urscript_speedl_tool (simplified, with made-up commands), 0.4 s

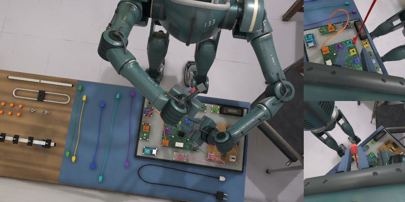R 148 1033 249, 38 79 48, 79 -1 -61, 17. L 154 1257 175, -55 71 44, 63 0 78, 34. Base. Camera 1420, 1 98 21, 100 -1 0

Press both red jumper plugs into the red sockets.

right: speedl(in_tool([0.000, 0.000, 0.000, 0.00, 0.00, 0.00]), a=5)
right: rq_move(255)
left: speedl(in_tool([0.002, -0.007, 0.099, -0.08, -0.04, 0.03]), a=5)
left: rq_move(177)
set_base([0.000, 0.000, 0.000])
